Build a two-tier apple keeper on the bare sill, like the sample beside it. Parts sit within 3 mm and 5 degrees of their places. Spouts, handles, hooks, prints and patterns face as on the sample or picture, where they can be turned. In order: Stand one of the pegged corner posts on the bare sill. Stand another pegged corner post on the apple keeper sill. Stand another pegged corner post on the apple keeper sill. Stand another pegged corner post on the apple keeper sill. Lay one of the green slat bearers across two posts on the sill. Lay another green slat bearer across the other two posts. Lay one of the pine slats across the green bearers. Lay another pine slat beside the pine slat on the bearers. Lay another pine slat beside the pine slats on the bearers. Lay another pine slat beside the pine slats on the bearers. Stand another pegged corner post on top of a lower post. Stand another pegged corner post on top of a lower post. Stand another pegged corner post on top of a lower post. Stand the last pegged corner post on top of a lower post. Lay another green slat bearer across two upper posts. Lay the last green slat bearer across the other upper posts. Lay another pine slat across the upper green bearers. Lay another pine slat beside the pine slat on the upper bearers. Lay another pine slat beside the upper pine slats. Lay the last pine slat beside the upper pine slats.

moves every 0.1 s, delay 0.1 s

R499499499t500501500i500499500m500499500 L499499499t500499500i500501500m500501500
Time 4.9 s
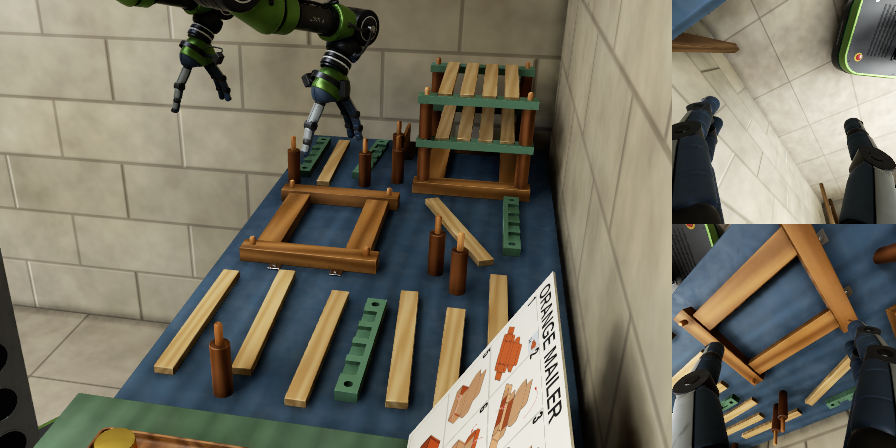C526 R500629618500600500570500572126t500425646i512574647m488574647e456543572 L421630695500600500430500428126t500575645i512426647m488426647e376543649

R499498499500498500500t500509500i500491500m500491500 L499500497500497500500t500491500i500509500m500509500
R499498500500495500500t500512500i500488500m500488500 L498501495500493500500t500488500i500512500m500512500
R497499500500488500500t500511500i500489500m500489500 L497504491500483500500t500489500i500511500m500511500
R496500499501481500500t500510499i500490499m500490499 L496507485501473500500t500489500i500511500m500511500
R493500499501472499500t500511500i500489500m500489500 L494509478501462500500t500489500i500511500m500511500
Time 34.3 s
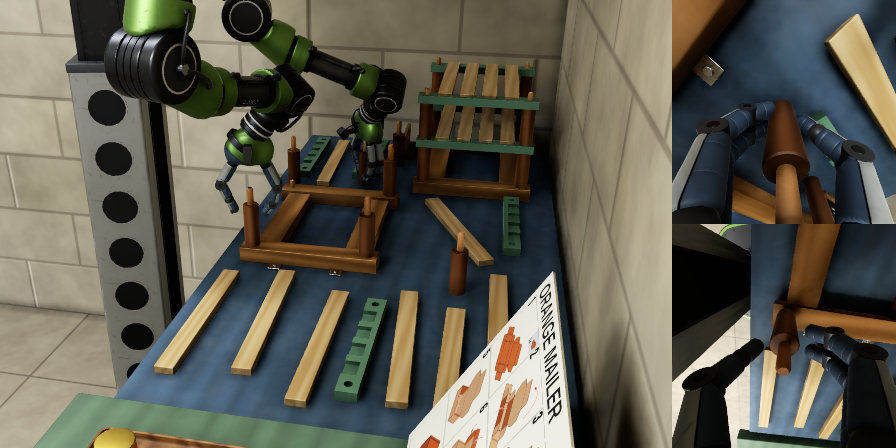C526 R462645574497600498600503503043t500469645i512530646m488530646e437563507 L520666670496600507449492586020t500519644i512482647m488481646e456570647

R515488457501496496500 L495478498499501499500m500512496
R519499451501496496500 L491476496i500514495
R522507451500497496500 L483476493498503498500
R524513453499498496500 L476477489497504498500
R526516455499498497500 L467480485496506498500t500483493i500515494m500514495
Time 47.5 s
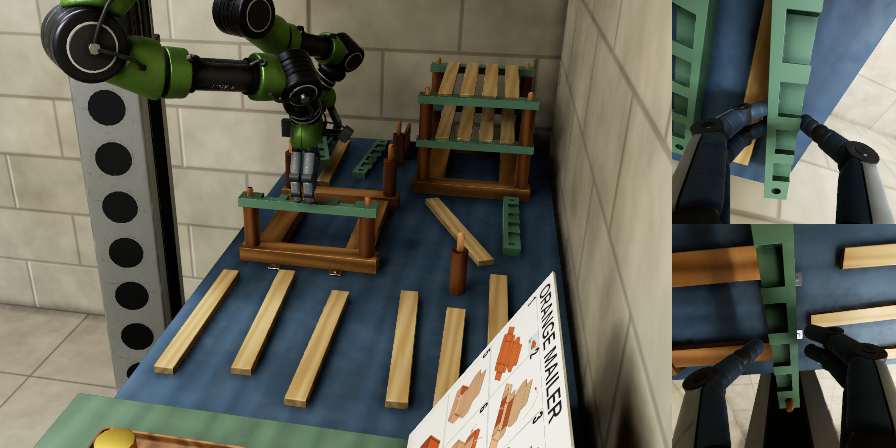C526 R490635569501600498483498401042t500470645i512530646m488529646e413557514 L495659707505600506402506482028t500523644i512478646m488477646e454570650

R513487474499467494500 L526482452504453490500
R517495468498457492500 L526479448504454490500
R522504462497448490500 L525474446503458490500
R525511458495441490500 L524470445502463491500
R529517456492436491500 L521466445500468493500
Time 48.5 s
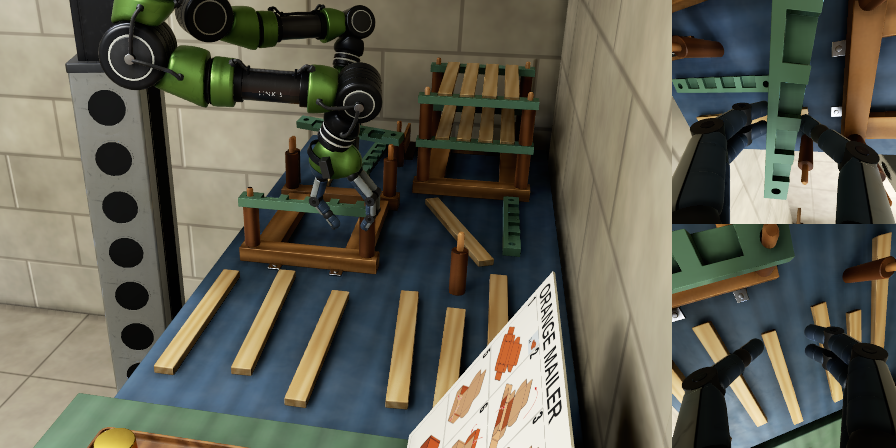C526 R510641541524597501593477472043t500470645i512530646m488530646e426566537 L511637667508598519459520411028t500523644i512478646m488477646e435569640

R542517469482430501500 L492473449490486502500
R543515471482430502500 L490479454490489502500
R545512473483430503500 L489488461491491503500
R546510475483430504500 L490496469492493503500
R547508477484429505500 L492503478
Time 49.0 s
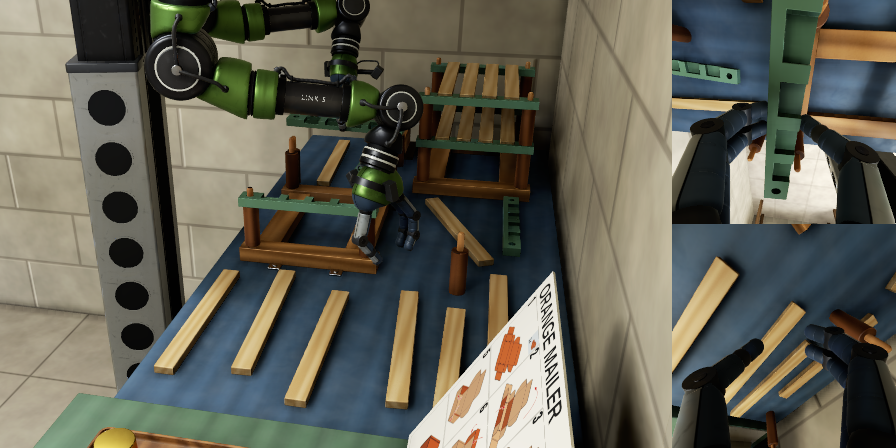C526 R529648528520598502567484572043t500470645i512530646m488530646e446570536 L507628647502600507476507403028t500523644i512478646m488477646e427567642

R548507479485429505500 L494508486496497501500
R549505483487428505500 L496509492
R550504486489428505500 L498507497
R551504491490428505500 L499504499
R552505497492429505500
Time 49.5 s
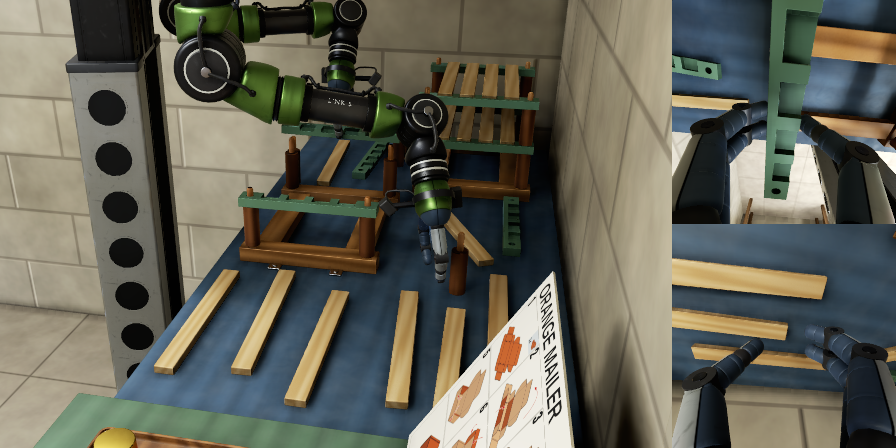C526 R546650521510599502486499599043t500470645i512530646m488530646e454570537 L506631643500600503478503402028t500523644i512478646m488477646e425567642

R552506503493431504500
R550507509495434503500
R545510513496441502500
R540512514498450501500 Lt500482494i500517494
R531516513499462501500
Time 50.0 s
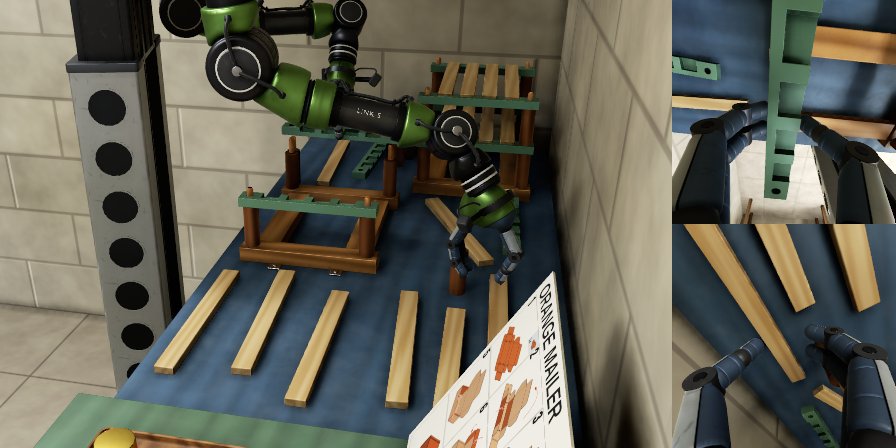C526 R566655523501600500410500544043t500470645i512530646m488530646e469569536 L506632643500600503478503402028t500523644i512478646m488477646e425567642

R522518510499473500500
R512516507500484500500
R506511504
hold
R500502501500499499500
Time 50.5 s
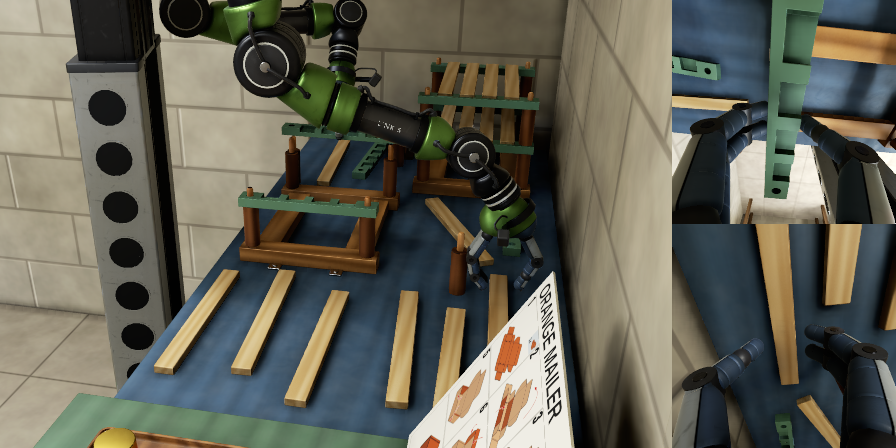C526 R573660525500600500402500521043t500470645i512530646m488530646e477568535 L506631643500600503478503402028t500523644i512478646m488478646e425567642

hold
hold
hold
R499505501 L499501501
R499511501t500503500i500498500m500498500 L498503501499500499500
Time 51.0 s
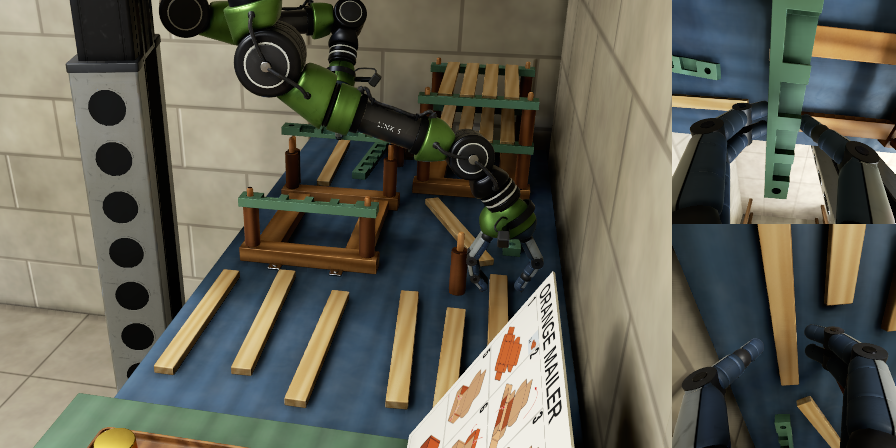C526 R572661526500600500402500521043t500470645i512530646m488530646e477568535 L506632643500600503478503402028t500523644i512478646m488478646e425567642

R499519501t500501500i500499500m500499500 L498506501
R499525501t500503500i500498500m500498500 L498508501
R500523501t500499500i500499500m500500501 L498512500500500499500
R499518501 L499515500
R499510501500500500500 L499518500
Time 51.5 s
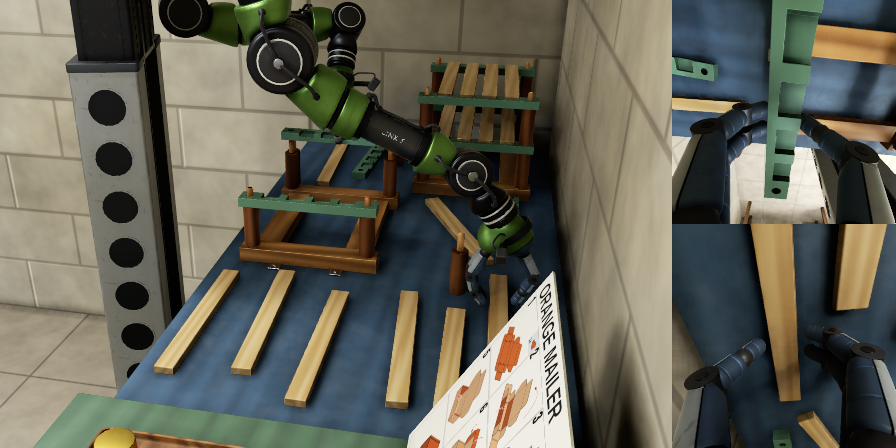C526 R572669526500600500402500521040t500471645i512528646m488529646e482567535 L506635643501600502479503402028t500523644i512478646m488478646e425567641

L499519500
L499518500
L498515500
L499510500
hold
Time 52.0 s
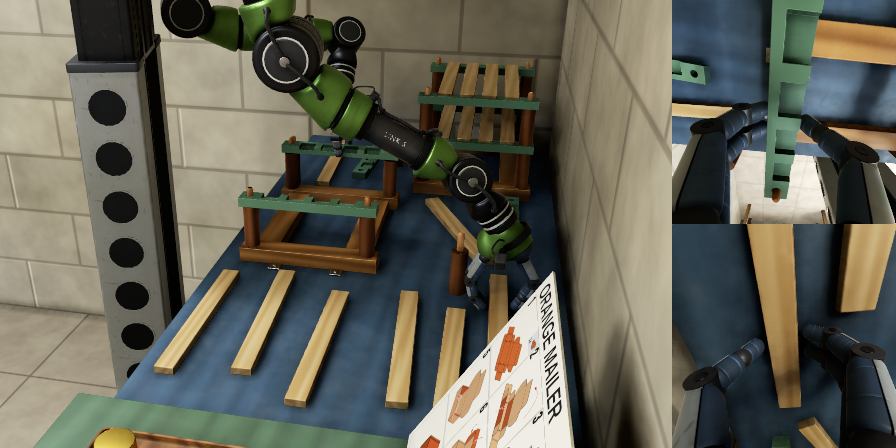C526 R572671526500600500402500521041t500470645i512528646m488529647e484566535 L506642643502600502478503402028t500523644i512478646m488478646e426567642

hold
hold
R500500499t500503501i500496501m500495500 Lt500486496i500513496m500512497
Rt500504501m500494500 L500500500t500495499i500505499m500504499
R500500499t500504500i500495500m500494500 Lt500501500i500499500m500499500
R500500499t500505500i500494500m500494500 L499499500t500502500i500498500m500498500
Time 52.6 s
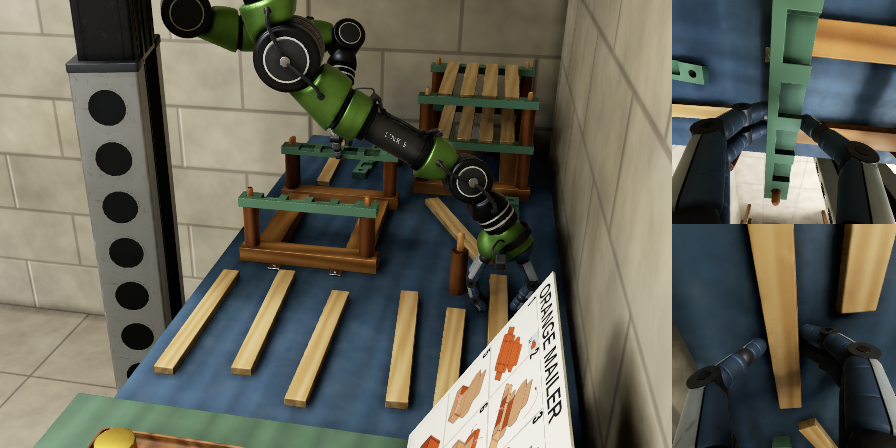C526 R572671526500600500402500521033t500474646i512525647m488524647e484566535 L506643643502600502478503402030t500524645i512477647m488477646e426567642

Rt500506500i500494500m500494500 L499496500t500503500i500497500m500497500
R500499500i500494500m500494500 L499492500t500504500i500496500m500496500
R499496500t500504498i500496498m500496498 L499486500t500505500i500495500m500496500
R499491500t500513495i500490496m500490496 L499481500m500496500
R499480500t500521491i500484494m500484494 L500477503500499500500t500502501
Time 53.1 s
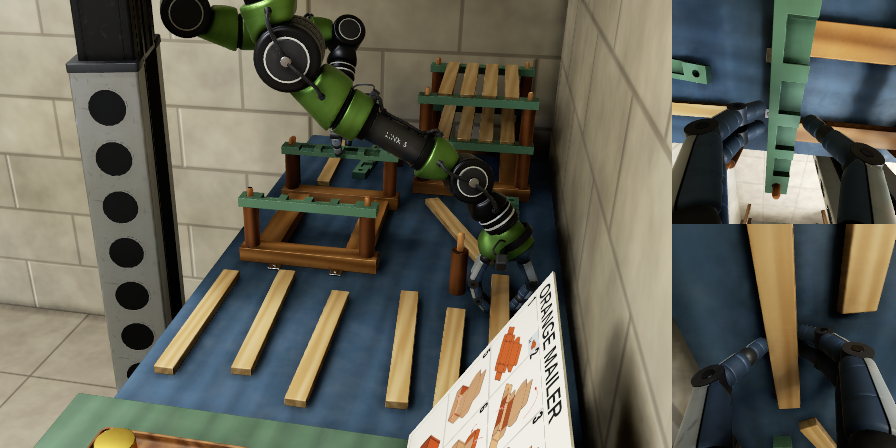C526 R573670526500600500402500521027t500476645i512521647m488521647e484566535 L506639643502600502478503402041t500530645i512471647m488472646e425567642

R498469500t500523491i500483494m500483494 L502476507499498500500
R496455501i500482493 L504480516499496501500
R493443502500500501500m500482494 L507487524499494502500
R489436508 L510495534499491503500
R484434515500501501500 L512502540498489503500
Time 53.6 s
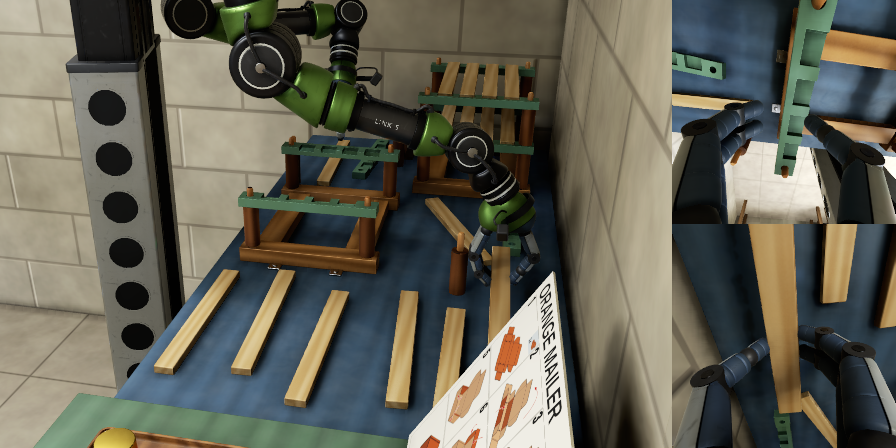C526 R571653526500600500402500521026t500478645i512521647m488521646e472569536 L508632650500600501485501401043t500531646i512470647m488470646e429568640

R477439527500501501500 L510505546499485502500
R471445538 L507505548499480501500
R465455550500501501500 L500501548500475500500
R462464558 L492497546501471499500
R459474563500502500500 L485494541502470499500
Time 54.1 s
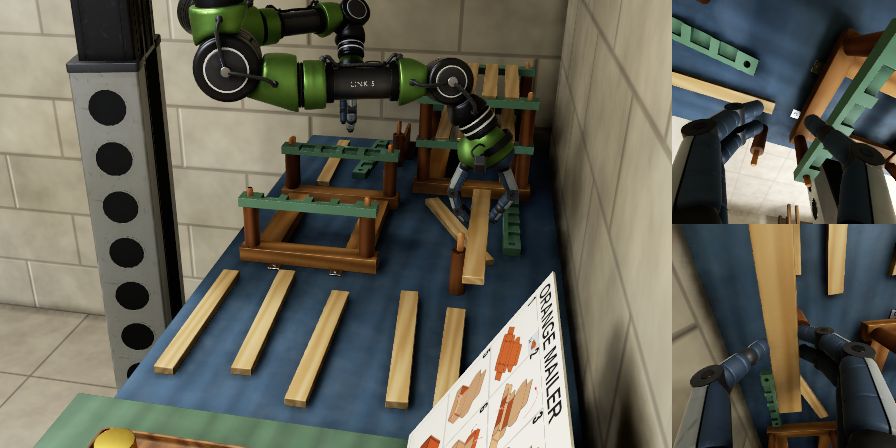C526 R560632542499600500402499522026t500478645i512521647m488521646e457570537 L511633669498600499513499401043t500531646i512470647m488470646e438569638

R459481566 L480493536502471499500
R458486567 L480494530501474499500
R459490569 L481497525501477499500
R459494569500500501500 L484504518501482499500
R459497570 L488511514501487500500
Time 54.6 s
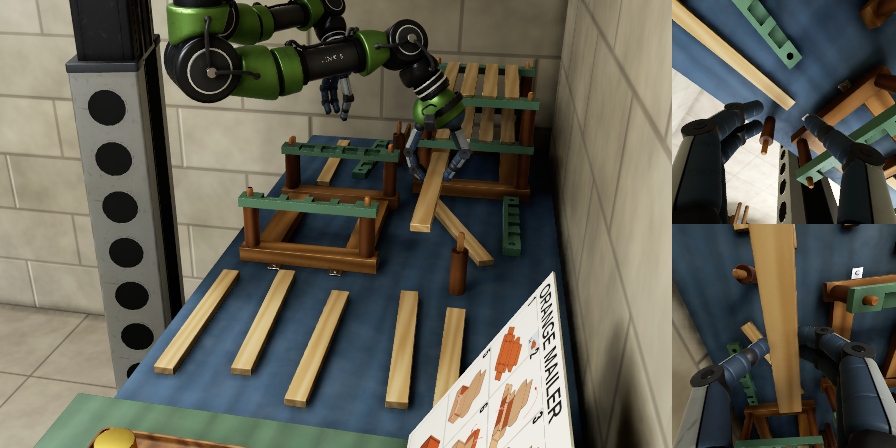C526 R544626569499600499403500523026t500478645i512521647m488521646e451570534 L503632681500600500547500412043t500531646i512470647m488470646e438568633

R459500570 L492515508501492500500
R459502571 L495515505
R459506570 L497512501500498500500
R461509568501499501500 L498508500
R464513563
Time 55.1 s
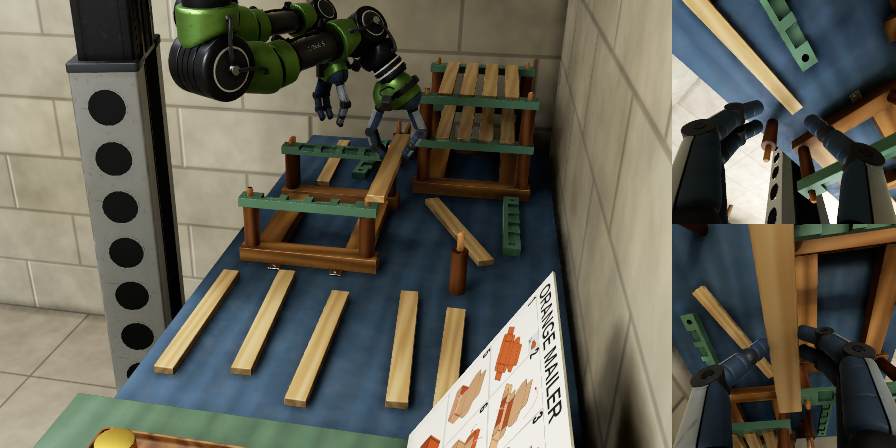C526 R529626595499600499403499523026t500478645i512521647m488521646e454570535 L502637683500600500554500416043t500531646i512470647m488470646e438568632

R468516556501498502500
R475519543
R482520529501499501500
R490517516
R495512507
